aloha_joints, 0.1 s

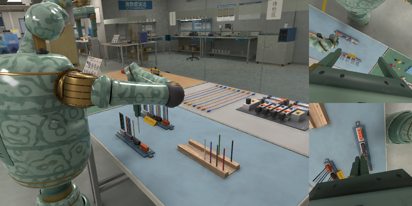R joints 82 33 -78 115 -143 123 141, 411 -111 985, 1 -1 -100, -97 24 -1, 4. L joints 152 25 -93 89 -93 141 -162, 333 104 1369, 0 0 -100, 0 100 0, 110. Torso joints 340. Base. Camera -286 -863 1405, 70 63 -34, 66 -75 -6
[2.650, 0.443, -1.621, 1.558, -1.627, 2.454, -2.836, 1.00, 1.428, 0.569, -1.356, 2.007, -2.495, 2.148, 2.462, 0.03, 0.340, 0.000, 0.000, 0.000]

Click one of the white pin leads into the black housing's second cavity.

[2.649, 0.441, -1.620, 1.556, -1.627, 2.453, -2.834, 1.00, 1.388, 0.516, -1.375, 1.991, -2.532, 2.124, 2.509, 0.00, 0.340, 0.000, 0.000, 0.000]
